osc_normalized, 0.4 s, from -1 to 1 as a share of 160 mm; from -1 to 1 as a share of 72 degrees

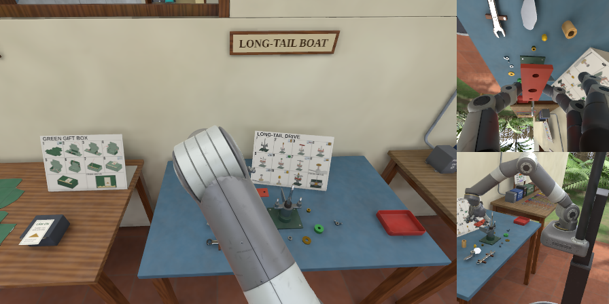R 631 40 223, 7 -56 -83, 100 5 5, 36, tips 0 -31 176, 30 96 176, 0 28 178, -30 106 172. Base. Camera 26 154 927, 78 -2 -63, -3 -100 0

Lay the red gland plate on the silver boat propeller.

[-0.040, 0.421, -0.305, 0.000, 0.000, 0.000, 0.71, 0.000, 0.000, 0.000, 0.000, 0.000, 0.000, 0.000, 0.000, 0.000, 0.000, 0.000, 0.000, 0.000, 0.000, 0.000]
